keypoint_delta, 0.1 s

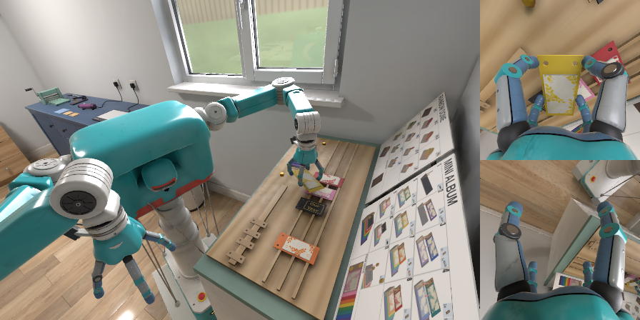R -258 403 253, -1 100 0, 80 1 60, 126, tips 0 -73 123, 72 0 123, 0 72 123, -72 0 123. L 172 543 663, -1 100 0, 47 0 88, 83, tips 0 49 123, 47 0 123, 0 -48 123, -48 0 123. Base. Camera 611, -7 56 83, 99 13 0

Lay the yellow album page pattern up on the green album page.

R500500500500500500500500500 L514491550508500480492501525t500496500i494500500m500507500r508500500 B500500500
